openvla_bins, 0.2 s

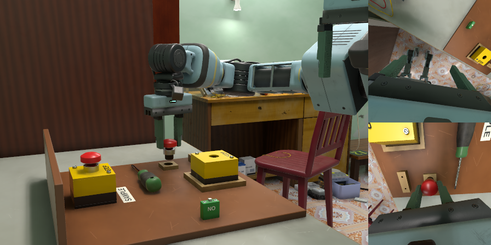R -38 50 981, 1 98 19, -86 10 -50, 38. L 267 -77 596, 1 98 19, -61 -14 78, 110. Base. Camera 312, -1 -98 -19

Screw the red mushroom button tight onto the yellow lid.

137 114 116 127 59 115 81 128 128 128 128 128 128 255 128 128 128
